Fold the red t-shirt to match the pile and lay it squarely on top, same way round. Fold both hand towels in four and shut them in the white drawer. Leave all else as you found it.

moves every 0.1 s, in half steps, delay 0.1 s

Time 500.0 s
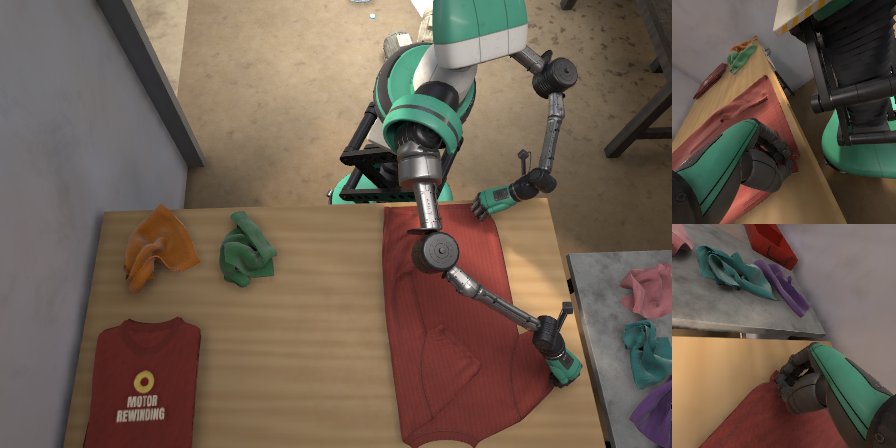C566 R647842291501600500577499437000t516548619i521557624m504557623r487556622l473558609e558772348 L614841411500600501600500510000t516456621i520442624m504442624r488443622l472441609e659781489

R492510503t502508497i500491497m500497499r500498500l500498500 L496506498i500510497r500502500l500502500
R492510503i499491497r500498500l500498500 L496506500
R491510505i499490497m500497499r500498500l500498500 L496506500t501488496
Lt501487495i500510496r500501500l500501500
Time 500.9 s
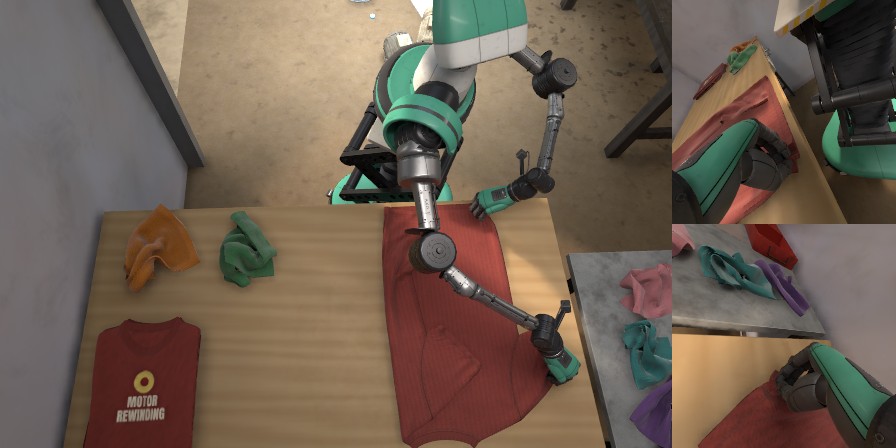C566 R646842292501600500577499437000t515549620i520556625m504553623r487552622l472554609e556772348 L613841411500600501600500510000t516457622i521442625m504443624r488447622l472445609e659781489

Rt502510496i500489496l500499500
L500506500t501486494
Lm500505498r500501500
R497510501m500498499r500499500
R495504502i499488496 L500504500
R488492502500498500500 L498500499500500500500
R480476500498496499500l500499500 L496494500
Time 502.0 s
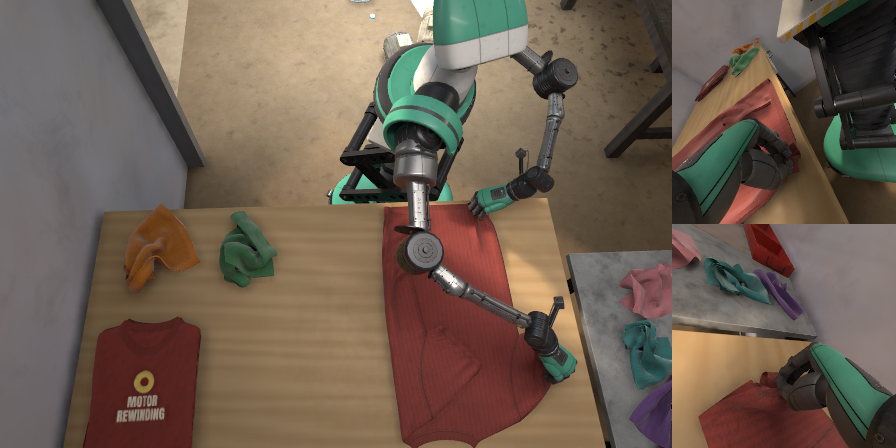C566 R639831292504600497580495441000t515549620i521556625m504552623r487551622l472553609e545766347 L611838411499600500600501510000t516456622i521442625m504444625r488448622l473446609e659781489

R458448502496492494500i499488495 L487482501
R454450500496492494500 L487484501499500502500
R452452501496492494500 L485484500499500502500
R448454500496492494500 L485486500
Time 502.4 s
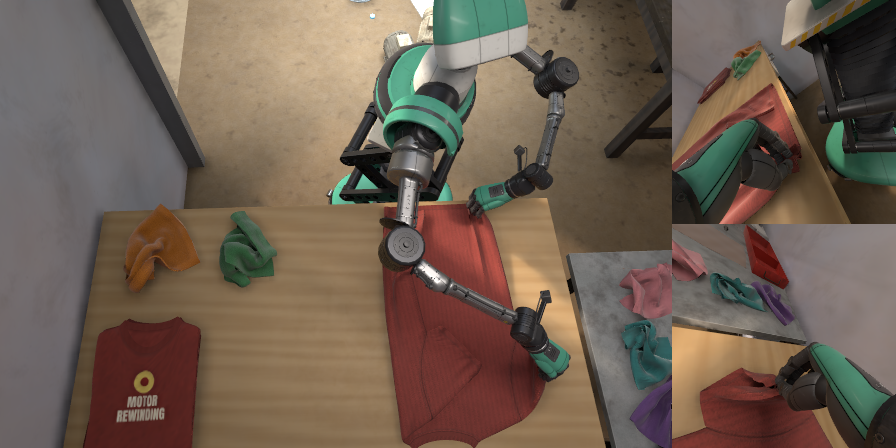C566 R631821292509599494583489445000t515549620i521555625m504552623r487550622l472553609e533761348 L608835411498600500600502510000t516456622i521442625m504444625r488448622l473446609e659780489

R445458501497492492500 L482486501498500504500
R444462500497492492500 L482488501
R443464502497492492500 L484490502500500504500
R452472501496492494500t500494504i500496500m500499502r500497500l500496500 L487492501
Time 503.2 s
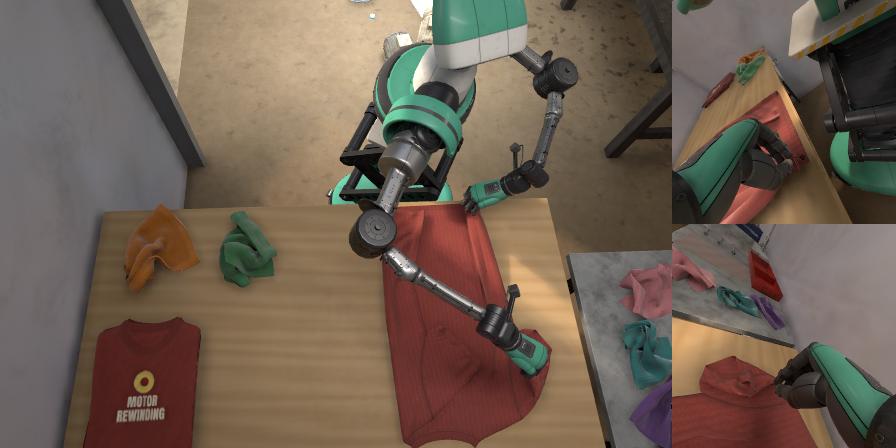C566 R617811292516598491586482452000t515545624i521553626m504551625r487551622l472553609e519752353 L604832411495600499599505510000t516456622i521442625m504444625r488448622l473446609e659780488

Rt500503499i499496498
hold
hold
Ri500496499
R502500501
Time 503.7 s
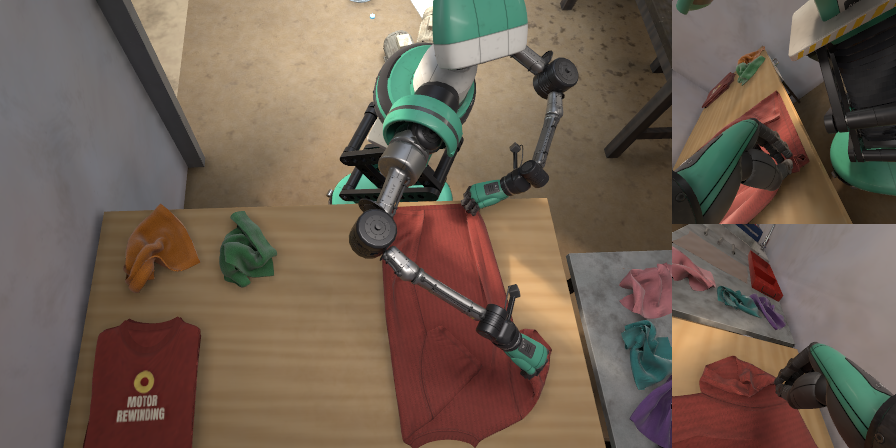C566 R617811292516598491586482452000t515544624i521554626m504551625r487551622l472553609e519752353 L604832411495600499599505510000t516456622i521442625m504444625r488448622l473446609e659780488

R501502503501500503500t500501499i500497499m501500500r500501500l500501500
R500506506502500505500t500498500i500499499m500501500l500502500
R495514511505500509500t500490501i500506500m500507501r500507500l500506500
R496520516507500514500t500494501i500502500m500502501r500503500l500503500
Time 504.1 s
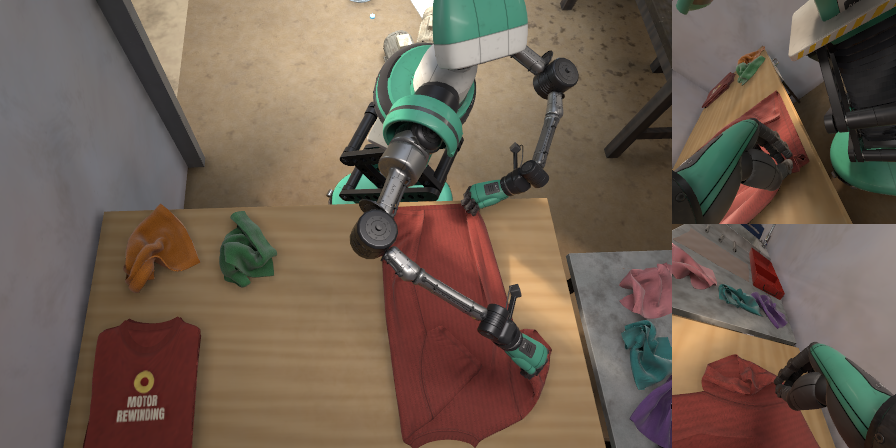C566 R616812293513599493586485452000t515541624i521555626m504554625r487554622l472555609e520753353 L604832411495600499599505510000t516456622i521442625m504444625r488448622l473446609e659780488

R495524517510500517500t500492500i500506500m500506500r500507500l500506500
R497524516510500517500t500499500i500500499m500501499r500502500l500503500
R496528516509500519500t501494500i500505500m500507500r500507500l500507500
R497532516510500522500t501499500i500501500m500502500r500502500l500502500
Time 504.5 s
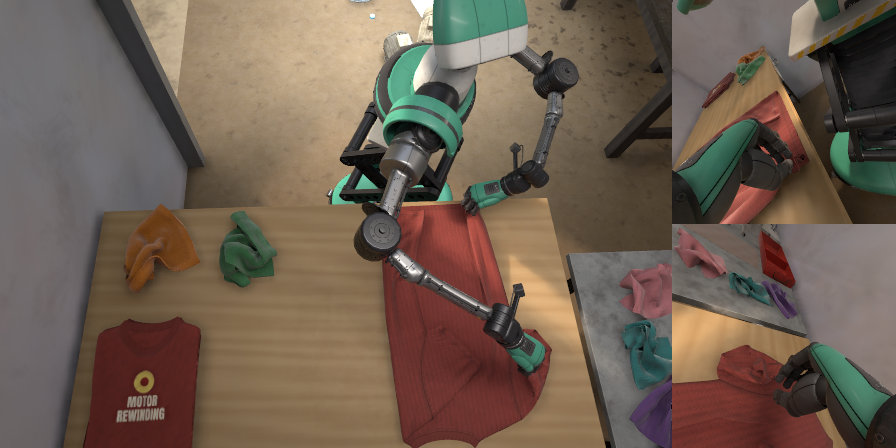C566 R615818297501600500587499451009t515535624i521559625m504559625r487560622l472561609e523754351 L604832411495600499599505510000t516456622i521442625m504444625r488448622l473446609e659780488

R499536513513500525500t500494500i500507500m500507500r500506500l500507500
R501542509514500523500t500499500i500501500m500501500r500501500l500501500
R503546503510500517500t500494500i500506500m500506500r500506500l500506500
R502548501t500498500i500501500m500501500r500501500l500501500
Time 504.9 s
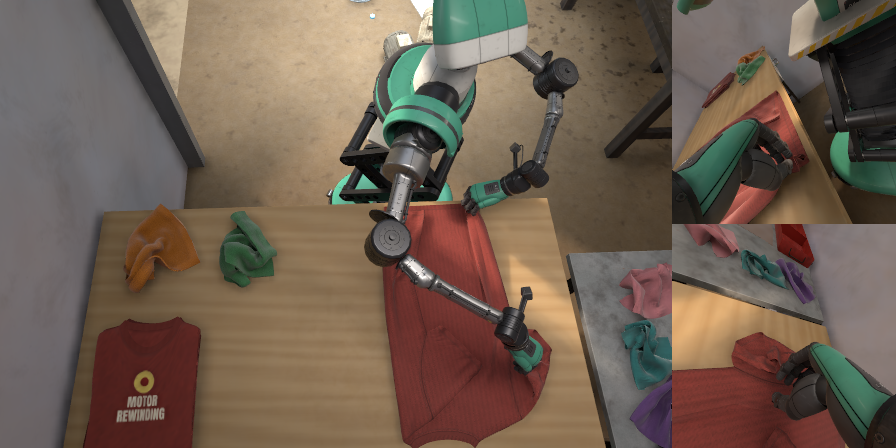C566 R614826299486599508586517452019t515530624i521564626m504564625r487564622l472566610e529759349 L604832411495600499599505510000t516456622i521442625m504444625r488448622l473446609e659780488

R502548501t500493500i500506500m500506500r500506500l500506500
R500548500t500499500i500501500m500501500r500501500l500501500
R507544499t500494500i500506500m500506500r500506500l501506500
R513538495t500499500i500501500m500501500r500501500l501501500
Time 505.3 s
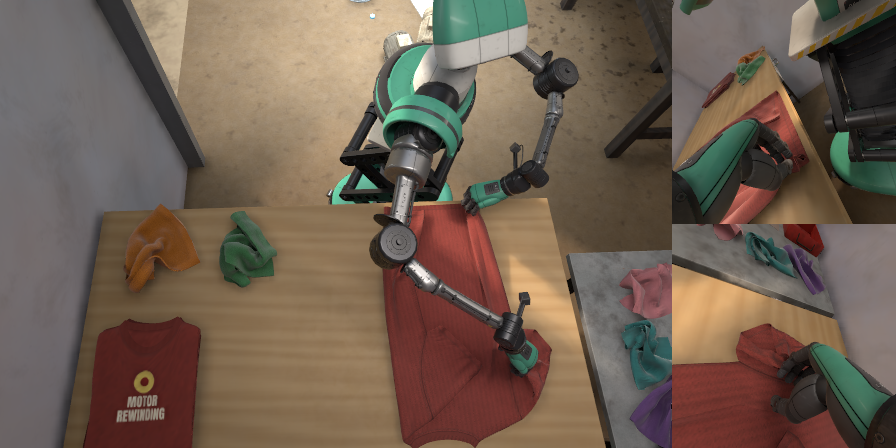C566 R615835299485598509586518452028t515525624i521568626m504568625r487569622l472571610e532762348 L604832411495600499599505510000t516456622i521442625m504444625r488448622l473446609e659780488

R527526492t500494500i500506500m500506500r500506500l500506500
R539512490t500499500i500501500m500501500r500501500l500501500
R548500490t500494500i500506500m500506500r500506500l500506499
R548498490t500499500i500501500m500501500r500501500l500501499
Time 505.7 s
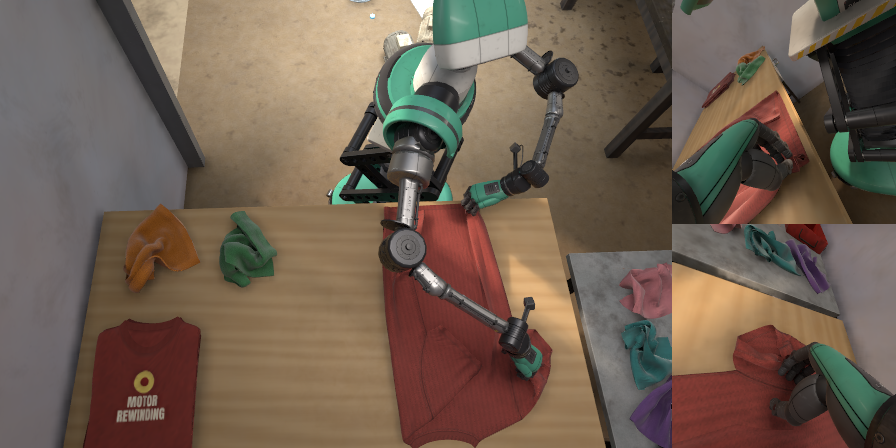C566 R622839297485598509586518452036t515521624i521572626m504573625r487574622l473575609e539766348 L604832411495600499599505510000t516456622i521442625m504444625r488448622l473446609e659780488

R548498490t500494500i499506500m500506500r500506500l500506500
R548498490t500499500i499502500m500501500r500500499l500501500
R550498491498500499500t500494500i500508500m500505500r500505499l500505500
R550500491t500499500i500503500m500501500r500501500l500501500
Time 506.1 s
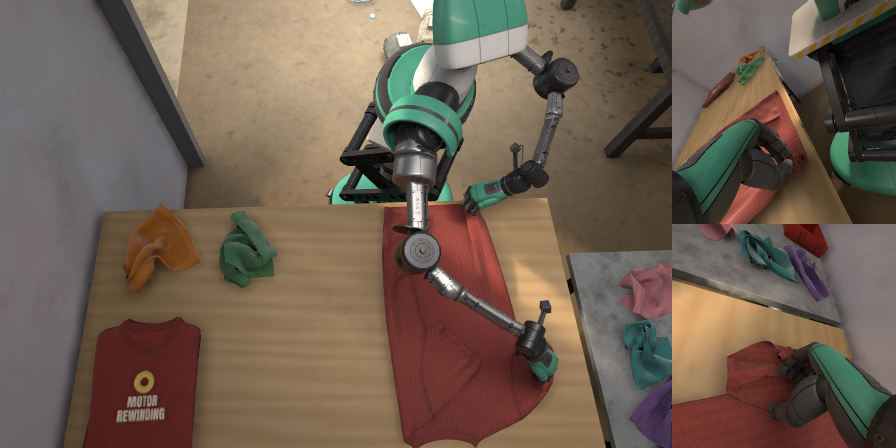C566 R631839295485598509586518452045t515517624i521577626m504577625r487577621l472580609e549770347 L604832411495600499599505510000t516456622i521442625m504444625r488448622l473446609e659780488

R550498491498502499500t500495500i500505500m500505500r500505500l500504500
R548500490497504497500t500499500i500501500m500501500r500502500l500501500
R547500492495504496500t500495500i500504500m500505500r500505500l500503500e543502505
R547500492495504496500t501498500i500501500m500501500r500501500l500501500
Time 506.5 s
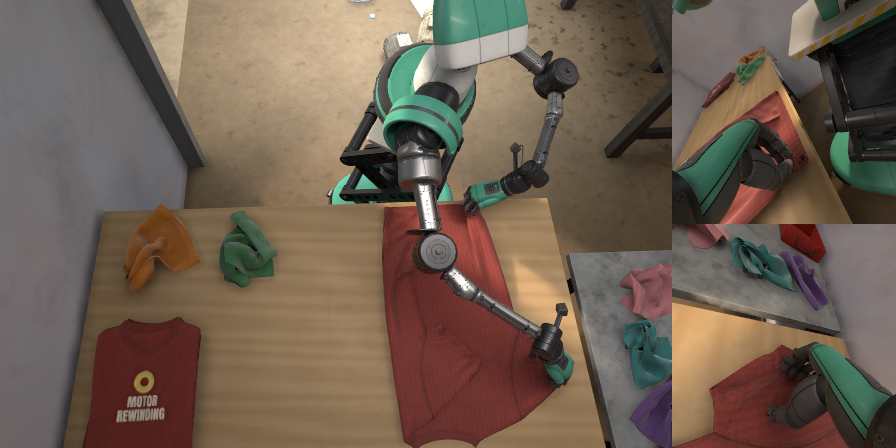C566 R641840293486599508585516450053t514513624i521581626m504581625r487582621l472583609e559772349 L604832411495600499599505510000t516456622i521442625m504444625r488448622l473446609e659780488

R549498492498506495500t501494500i500505500m500505500r500505500l500505500
R549500492498506495500t500499500i500501500m500501500r500501500l500502500
R547502492496506494500t500494500i500506500m500506500r500506500l501503500
R547498492495506496500l501502500
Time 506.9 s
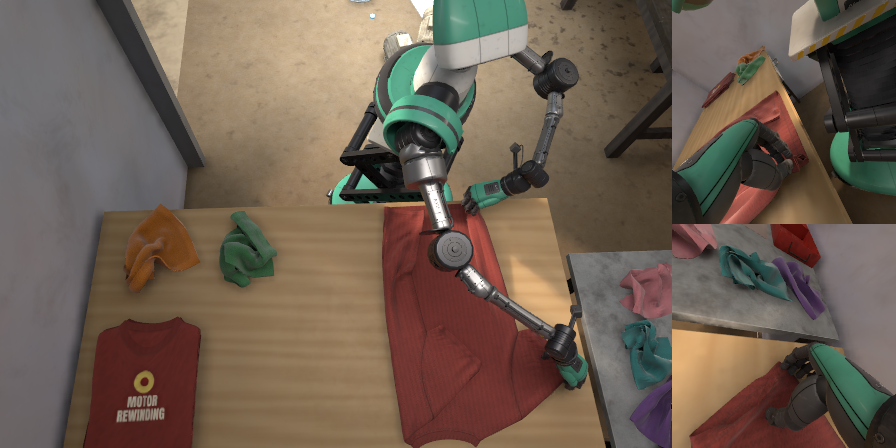C566 R651840291490599507584512446061t515509624i521585626m504585625r487586622l472587609e570773351 L604832411495600499599505510000t516456622i521442625m504444625r488448622l473446609e659780488

R532488496495506496500
R516474503497504497500t500501500i500499500m500499500r500499500l500501500
R495462507497502497500
R487458510i500499500l500499500
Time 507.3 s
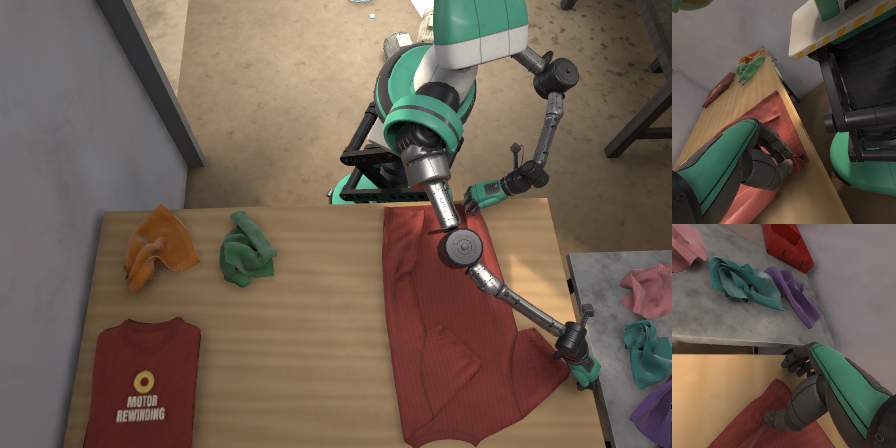C566 R654835292493600504582509444065t515507624i521587626m504587625r487588622l473589609e571772351 L604832411495600499599505510000t516456622i521442625m504444625r488448622l473446609e659780488

R485462511t500502500r500498500
R487472510t500508500i500497500m500498500
R491484507t500501500i500501500m500499500
Ri500499500
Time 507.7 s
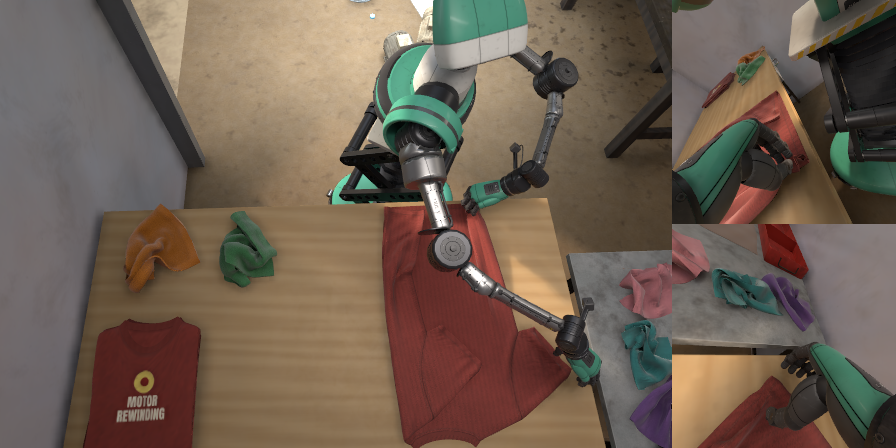C566 R652830293493600504582508444059t515511624i521586626m504585625r487586622l473588609e565770349 L604832411495600499599505510000t516456622i521442625m504444625r488448622l473446609e659780488

hold
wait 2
R496504498t500501500m500499500r500499500l500499500
R493508497499500497500t500504500i500499500r500497500l500497500
R484516496498502495500t501511500i500495500m500497500
